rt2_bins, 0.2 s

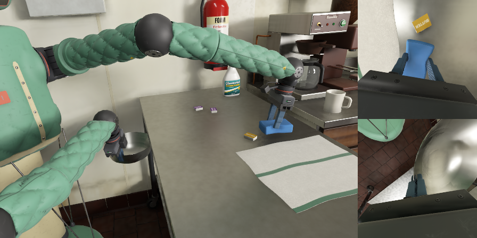R 375 233 834, -13 31 -94, -41 85 33, 3. L 900 562 961, -15 -11 -98, -58 82 0, 50. Camera 1050 -340 1366, -50 77 -40, 85 53 -6

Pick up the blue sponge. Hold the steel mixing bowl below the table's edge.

0 126 153 129 128 128 128 255 128 128 128 128 128 128 142
